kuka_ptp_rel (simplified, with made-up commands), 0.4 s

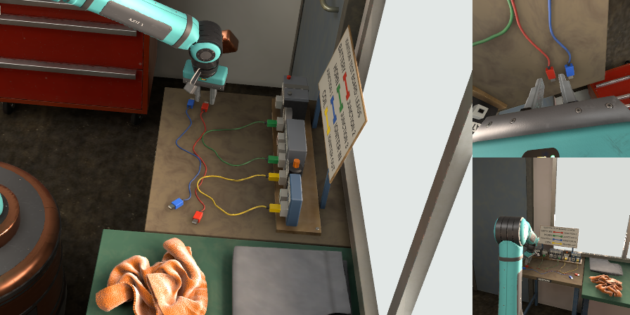R joints -13 6 111 17 57 -75, 677 202 44, 5 27 -96, -98 19 0, 30. Camera 673 -1549 1312, 5 77 -64, 99 2 10

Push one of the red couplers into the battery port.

PTP_REL {A1 0.09, A2 0.25, A3 0.13, A4 0.17, A5 -0.03, A6 -1.11}
